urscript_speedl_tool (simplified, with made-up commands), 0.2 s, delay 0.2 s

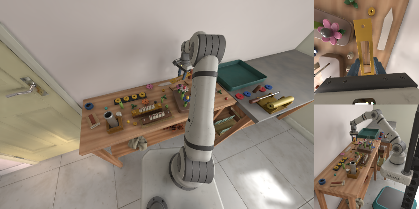R 195 543 706, 1 100 1, -56 0 83, 41. Base. Camera 647, 0 79 61, 100 0 0

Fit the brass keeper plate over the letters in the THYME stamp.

speedl(in_tool([0.191, -0.094, -0.101, 0.00, 0.00, 0.16]), a=5)
rq_move(179)
set_base([0.000, 0.000, 0.00])
